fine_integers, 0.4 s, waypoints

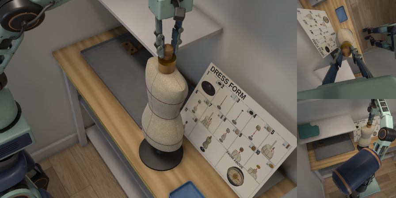R 496 -241 519, 0 0 -100, -99 13 0, 31. Base. Camera 22 -837 1168, 38 54 -75, 83 -56 1
49571,-24134,51892,-20662,23659,16,3109,0,0,0

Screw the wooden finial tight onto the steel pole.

49537,-24160,51920,-9264,30020,6,0,3,-15,-1
